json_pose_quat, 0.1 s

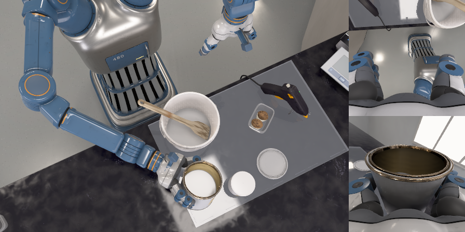R 760 2 167, 79 61 -5, 60 -75 28, 101, tips 0 -62 117, 14 62 118, -16 62 118. L 457 242 321, 0 0 -100, 0 -100 0, 115, tips 0 72 116, 15 -71 117, -15 -71 117. Camera 801 -82 1098, -26 12 -96, 43 90 0
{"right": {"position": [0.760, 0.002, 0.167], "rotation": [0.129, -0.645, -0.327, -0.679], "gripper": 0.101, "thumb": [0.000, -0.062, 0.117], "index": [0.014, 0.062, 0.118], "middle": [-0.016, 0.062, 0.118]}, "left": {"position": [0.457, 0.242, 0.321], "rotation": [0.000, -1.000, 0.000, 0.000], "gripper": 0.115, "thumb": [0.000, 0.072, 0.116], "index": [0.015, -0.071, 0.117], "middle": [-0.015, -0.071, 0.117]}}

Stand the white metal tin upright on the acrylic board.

{"right": {"position": [0.778, 0.010, 0.132], "rotation": [0.158, -0.675, -0.270, -0.668], "gripper": 0.087, "thumb": [0.000, -0.036, 0.117], "index": [0.016, 0.040, 0.120], "middle": [-0.014, 0.039, 0.120]}, "left": {"position": [0.456, 0.242, 0.321]}}
